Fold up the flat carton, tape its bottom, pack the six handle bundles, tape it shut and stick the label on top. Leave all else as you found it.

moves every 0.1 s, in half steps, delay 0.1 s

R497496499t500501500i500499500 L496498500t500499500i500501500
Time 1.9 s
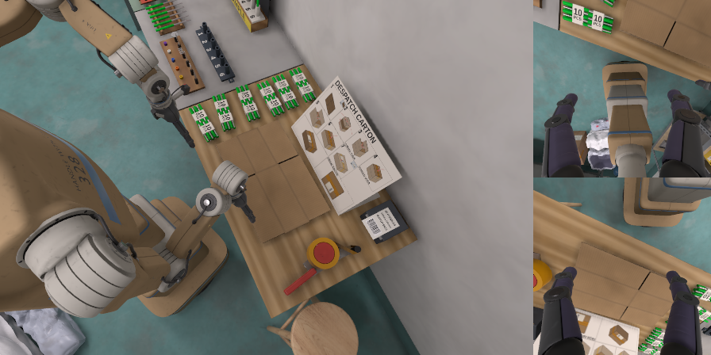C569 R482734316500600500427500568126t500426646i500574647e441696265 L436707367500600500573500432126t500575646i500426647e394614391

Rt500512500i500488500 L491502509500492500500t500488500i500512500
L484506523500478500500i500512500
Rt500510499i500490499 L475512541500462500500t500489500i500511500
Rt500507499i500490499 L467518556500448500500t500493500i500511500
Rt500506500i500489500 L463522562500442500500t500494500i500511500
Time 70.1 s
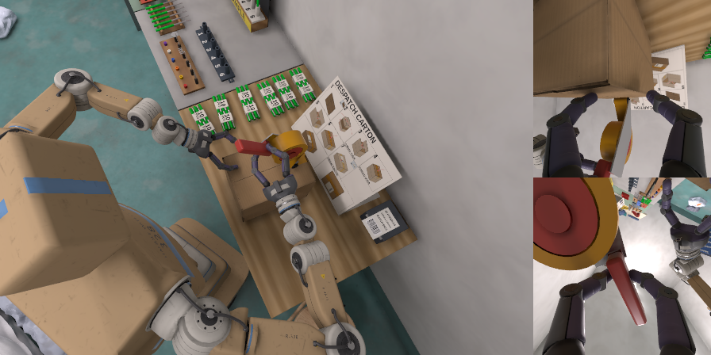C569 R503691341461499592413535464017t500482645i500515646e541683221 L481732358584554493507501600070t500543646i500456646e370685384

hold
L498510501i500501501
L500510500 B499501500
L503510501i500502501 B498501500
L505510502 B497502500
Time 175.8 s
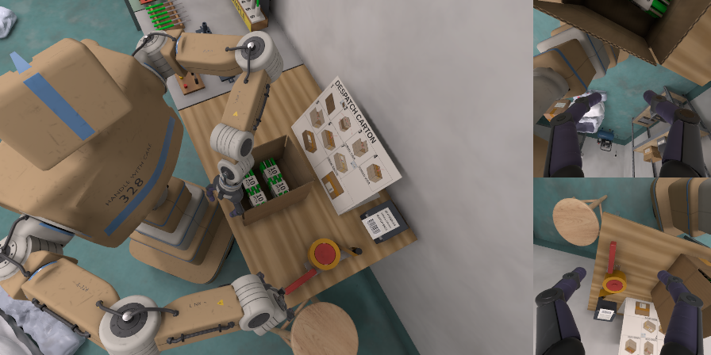C569 R512726249516598514435500576104t500439646i500560647e446645236 L473724311478596483579508440060t500539646i500462646e498639375

B500491523
B500488531
B499485538
B499482545
B500479553
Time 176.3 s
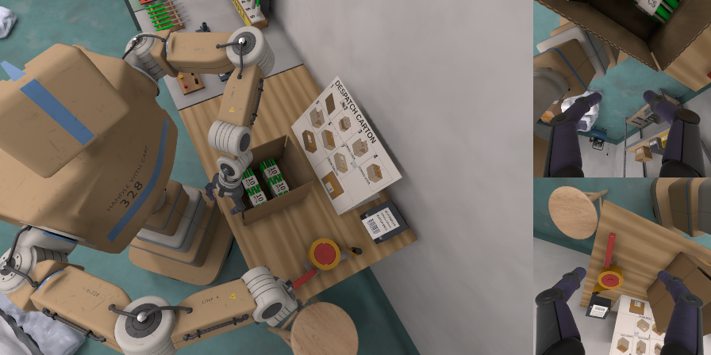C569 R517726255514598515428500570104t500439646i500560647e453645236 L473724313479596481585508447060t500539646i500462646e492639379

B501476558
B500474564
B500472570
B501471573
B501469577
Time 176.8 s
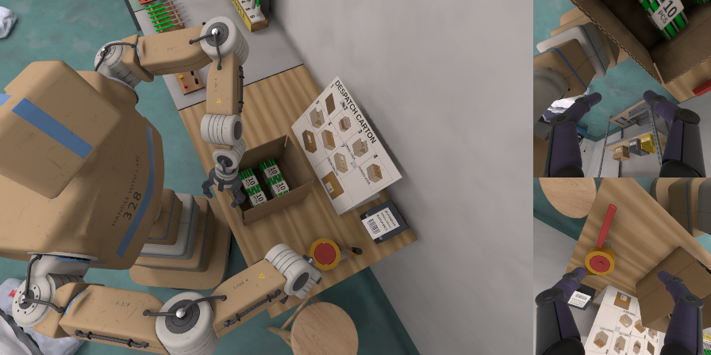C569 R528726270510598518414500552104t500439646i500560647e470645237 L472724317484596477594508468060t500539646i500462646e476639385

B501468580
B501467582
B501467584
B501466586
B501466584
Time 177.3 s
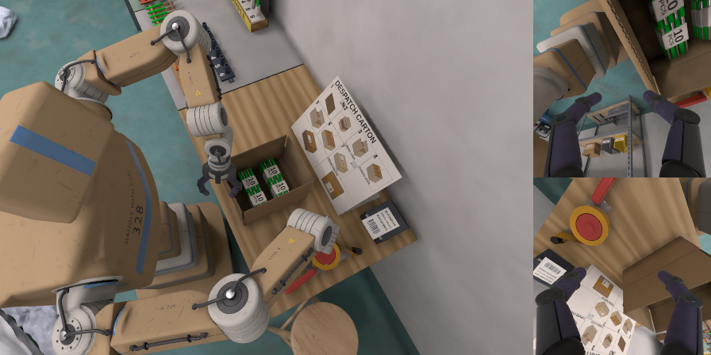C569 R537726294505598520403500524104t500439646i500560647e491645245 L469724322492596473600508497060t500539646i500462646e453639388

B501466584
B501467582
B501469579
B500469577
B500470574
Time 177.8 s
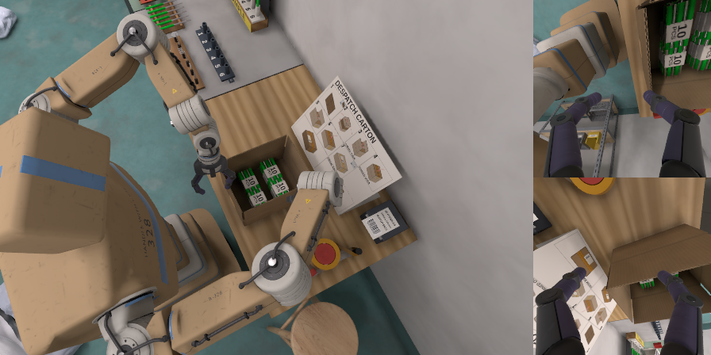C569 R539726320498598521400500494104t500439646i500560647e510645259 L466724326500596472596508527060t500539646i500462646e430639384

B500473569
B501475562
B500477556
B500480550
B500482545
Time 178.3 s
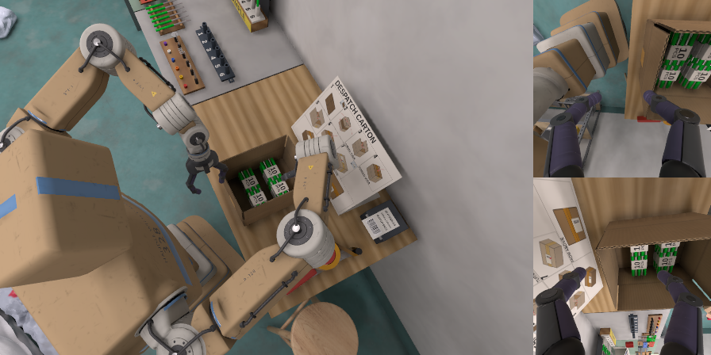C569 R534726340493598520405500469104t500439646i500560647e521645274 L462724328507596473586508550060t500539646i500462646e413639376

B500485537
B500489529
B500492522
B500495513
B500497506
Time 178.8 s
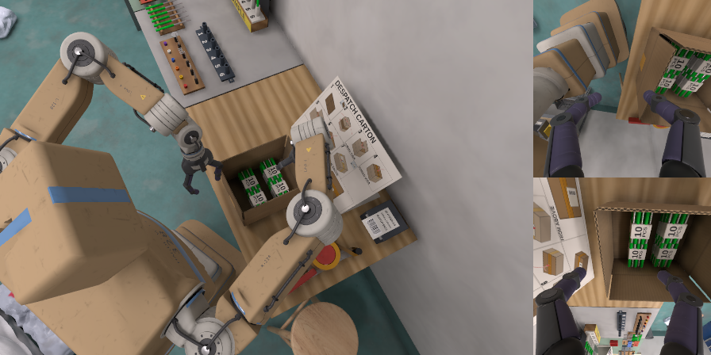C569 R530726350491598519410500457104t500439646i500560647e525645283 L460724329511596474579508561060t500539646i500462646e405639370

hold
hold
hold
R496506497500502500500 L494528505502502490500
R495518498500504500500 L492554511503504483500
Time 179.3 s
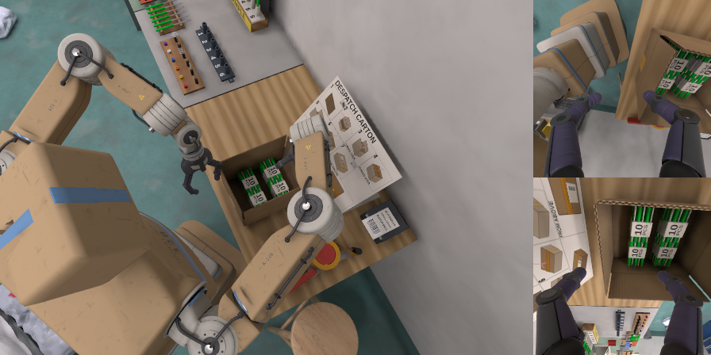C569 R529726351491598519410500456104t500439646i500560647e526645284 L459724329511596474578508562060t500539646i500462646e404639369

R493538499 L498554510502504486500
R489548496 L508536507501500493500
R481538489499500498500 L521520507501494497500
R472520483496500497500 L531510509499490498500
R465506483496500495500 L537508509497482499500
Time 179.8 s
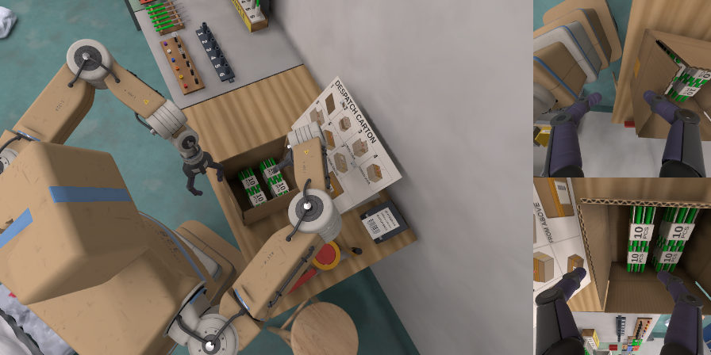C569 R527735351491598518409500458104t500439646i500560647e527650284 L461736332519595475579500561060t500539646i500462646e403647373

R466504485494500496500 L542510509496472497500
R470506488492500497500 L542514509497468495500
R472508489490500498500 L541520507497468495500
R474512488492500497500t500504501 L538526506498468496500t500504501
R472514487492500497500t500505501 L537528507498466496500t500505501
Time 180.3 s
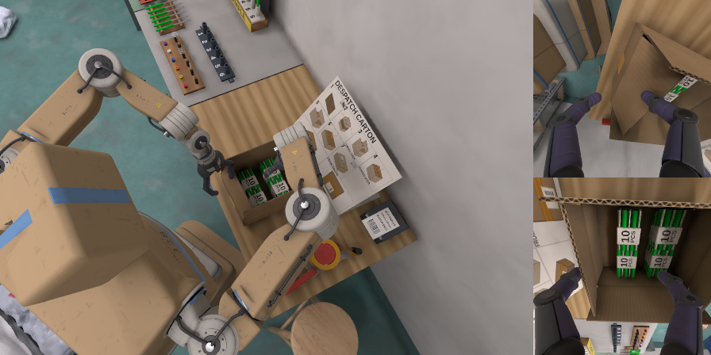C569 R520737347495599513409501458108t500436645i500560647e525650286 L472739334527594478563500578056t500535645i500462646e408652371

R472516487492498497500t500507502 L534530506497468495500t500506501
R472520487490498498500 L531534505497470495500t500506501
R472524487491500500500t500508502 L527536505498474496500t500507501
R471528485493500499500 L523534507498480496500
R471534485493500499500t500507501 L516528506498488496500t500507501
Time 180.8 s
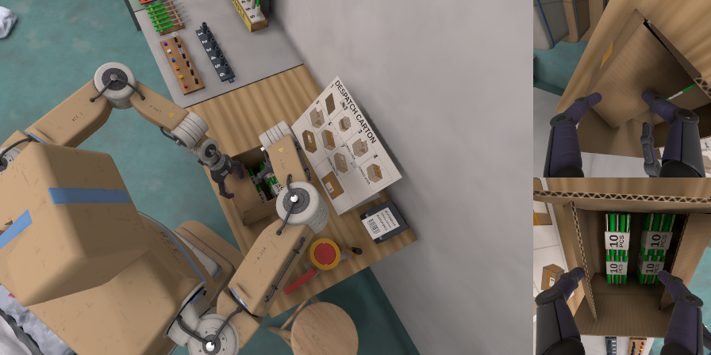C569 R514742345498600506409501458106t500438646i500560647e521652290 L482748336535592485539500592057t500537646i500462646e412661369

R471540485493500499500
R474544488493500499500 L495486498501500497500e497490504
R480546490 L488456497500502496500t500504500e486466511
R485536492 L487428504497500493500e472456520
R490524494498500501500t500503500i500499500 L491410513495500489500t500497499
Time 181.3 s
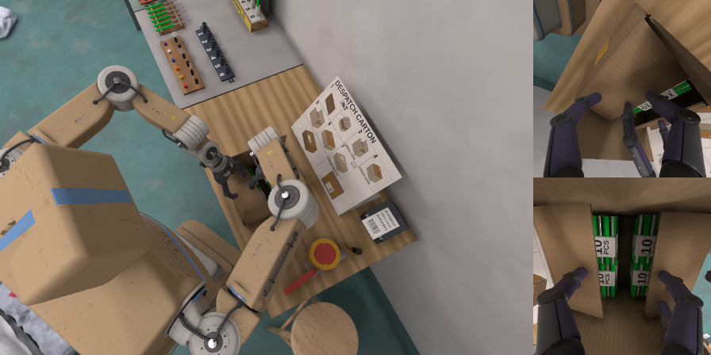C569 R508752342500600501409501458103t500441646i500561646e517659293 L483748337539591487534499594064t500543647i500462646e411661369

Rt500503500 L491416527491504486500t500496499
L494426538486506485500t500496500
Rt500503500i500501500 L496452551478510486500t500498500
Rt500502501 L496474560473514486500
L494488565471516485500
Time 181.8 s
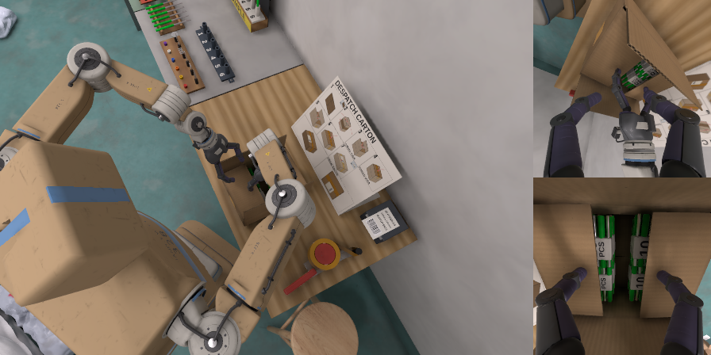C569 R507755342500600500409500458102t500441646i500559646e516660294 L482729345549584475538505592060t500539646i500462646e397654378

R498502496i500502500 L494496565471516485500
L501508553477512489500
Rt500501500 L510518535485508492500
L510514517491504495500
hold
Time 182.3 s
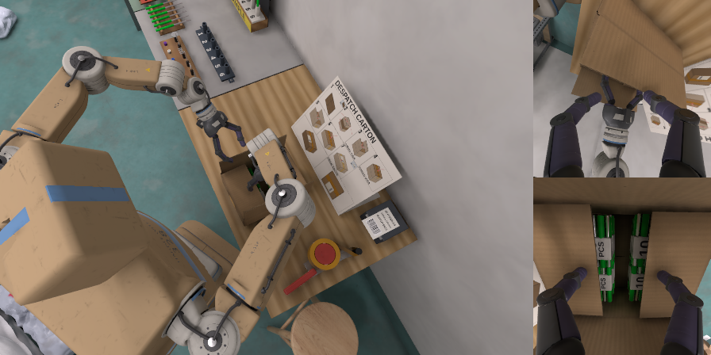C569 R507755342500600500409500458102t500441646i500559646e516660294 L482729360553570452550520584060t500539646i500462646e391662381

Ri500502500
hold
Rt500501500
Rt500500501
Rt500500501 L500498496
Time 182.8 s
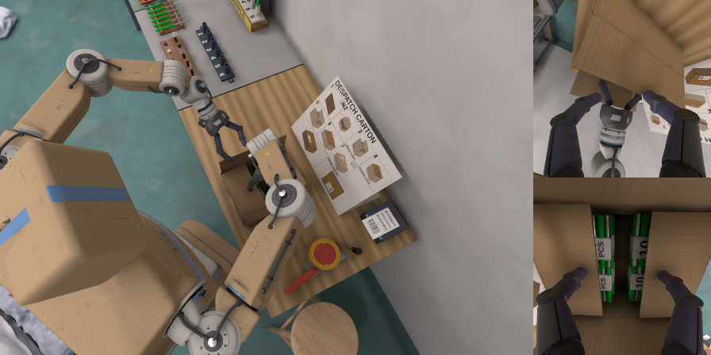C569 R507755342500600500409500458103t500440646i500560646e516660294 L483730361553569451550521584060t500539646i500462646e391663381

Rt500499500
L500498496
Rt500500499
Ri500502501
hold
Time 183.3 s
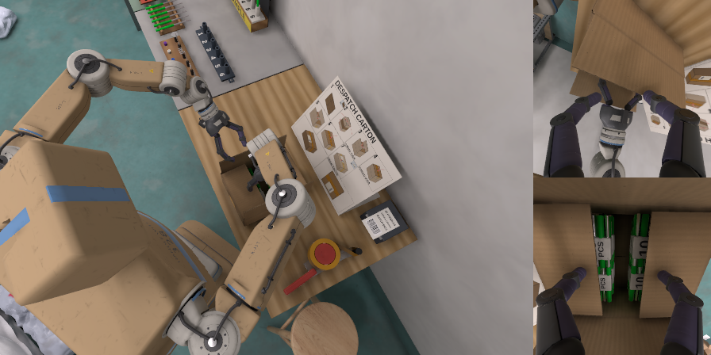C569 R507755342500600500409500458104t500440646i500560646e516660294 L483730360553569451550521584060t500539646i500462646e392663381

L501498493
Ri500501500 L507502481
Rt500504501i500496501 L509502473
R498504496t500510501i500487501 L510500471496500502500
R498506496t500516501i500477501 L510498471495500503500
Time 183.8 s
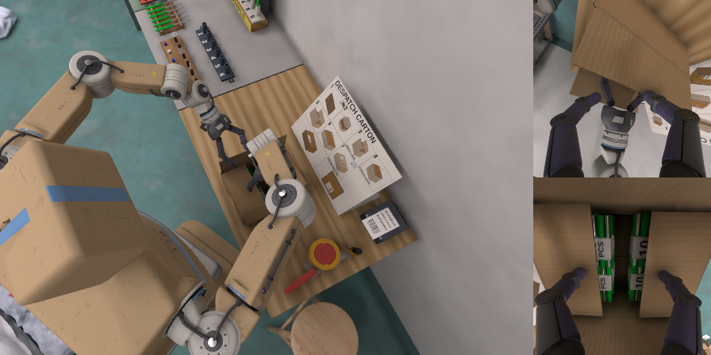C569 R507755342500600500409500458104t500440646i500561647e516660294 L484731357553569451550521584060t500539646i500462646e393664380

Rt500516501i500476501 L512500470495500503500
R503506496t500507501i500486500 L512502470495500504500
R503506496t500498501i500499500 L512504470494500505500t500499500
Rt500494500i500507500 L512508470493502503500
Rt500492500i500510500 L512514470493502503500
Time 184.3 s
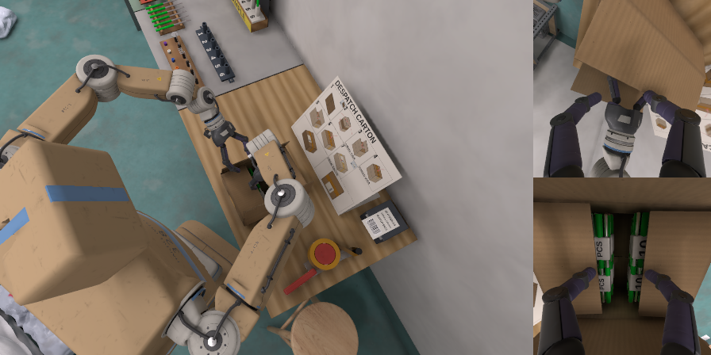C569 R507756342500600500409500458073t500452647i500542648e516661294 L488731351551568447549527583060t500540646i500462646e397666378

R500502496t500493499i500511499 L513522472494500505500
Rt500494499i500510499 L512530470492500506500t500499501
Rt500495499i500509499 L508536471
Rt500496500 L506540475500502500500
Ri500506500 L504534480
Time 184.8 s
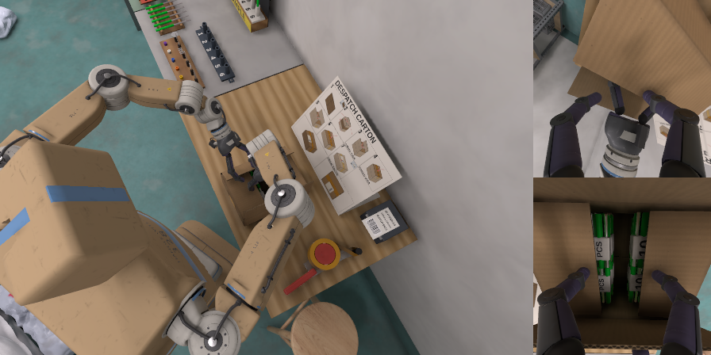C569 R507757342500600500409500458092t500444646i500552647e516661294 L491738344549567444549532581059t500538646i500462646e402670375

Rt500497500
L497508495
Lt500501500
hold
R503498496i500503500
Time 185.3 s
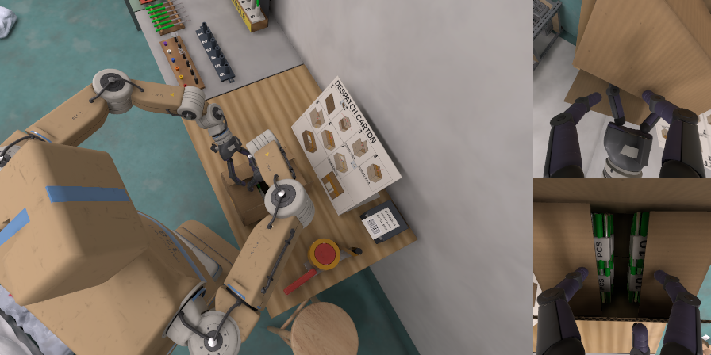C569 R507756342500600500409500458097t500442647i500555647e516661294 L492741343550567445549531581058t500537646i500462646e403673374

R502466495t500498500 Lt500502500
R504426494t500497499i500505499
R504400494t500497499i500505499
R503396492t500497500
R520412486505500502500
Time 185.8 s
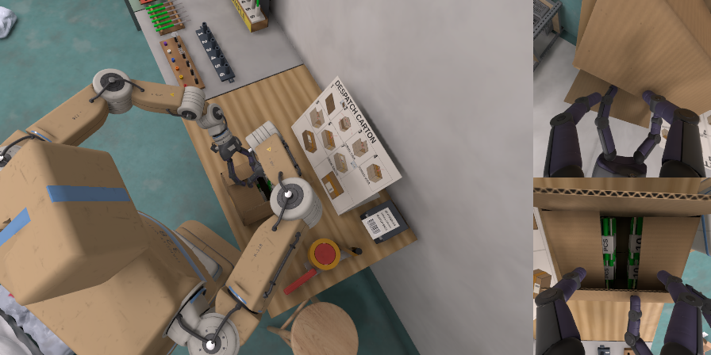C569 R507741341500600501409500458105t500439646i500560647e518653292 L492741343550567444549531581059t500538646i500462646e403673374

R546432480512498506500 Lt500502500
R573458472518498509500
R591474463523500511500
R591488454526500512500e582504394 Lt500502501
R588496444526500512500
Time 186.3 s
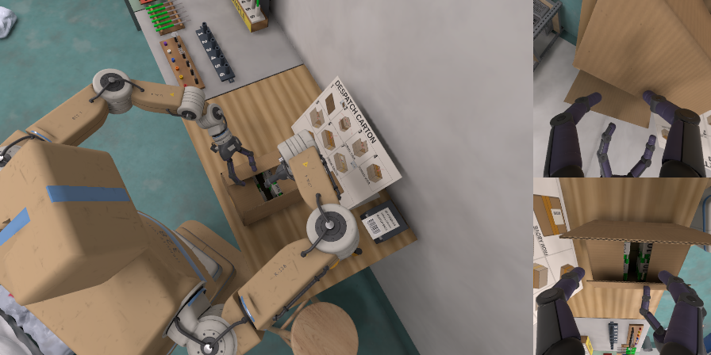C569 R524728335493599515410501457108t500437646i500562647e534644276 L491741343550567445549531581059t500538646i500462646e403673374

R570508446523500511500
R552520455520500508500 Lt500503501
R525520479512500506500 L497500499500500500500
R502512508
R486504527 L497500499
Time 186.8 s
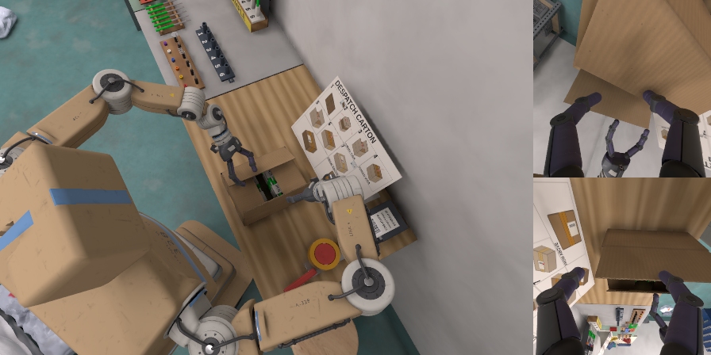C569 R538732326485594531410500457108t500437646i500562647e548650251 L491741343550567445549531582060t500539646i500462646e402674375

R483502530 Lt500502500
R484500526
R484502526
R484504526
R484508528 Lt500502500
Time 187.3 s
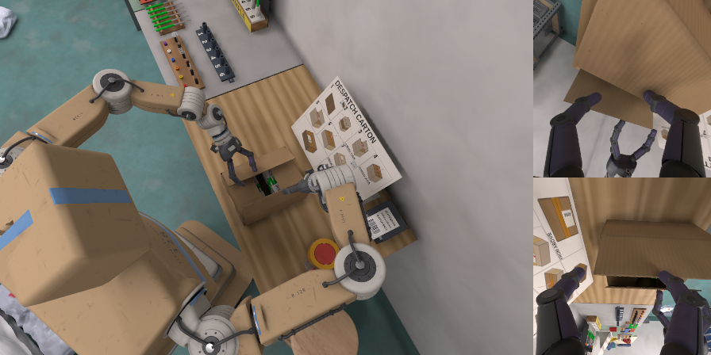C569 R535733333485594531410500457108t500437646i500562646e546651258 L492741343550567445549531582060t500539646i500462646e403673375

R484512528
R483518528
R484528526 L496500500
R484538526i500499501
R484544523i500498501 L496500502
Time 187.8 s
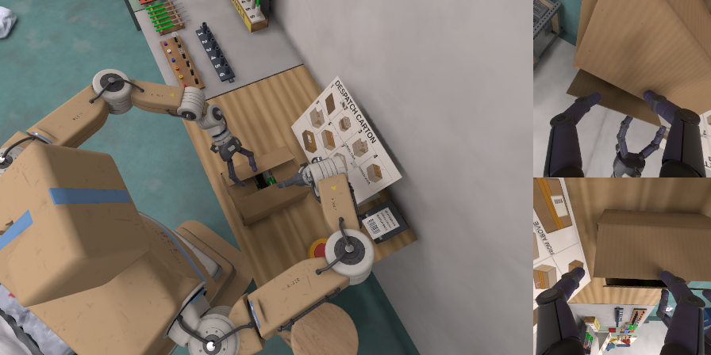C569 R532738340484594530410499456110t500437646i500564646e543653265 L492741343550567445549531582060t500539646i500462646e403673375

R487548519 Lt500501500
R491552513i500496502 L496500500
R492554511i500495502
R495550504501502497500 L496504497500498500500
R498546501i500494502 L497508495500496500500
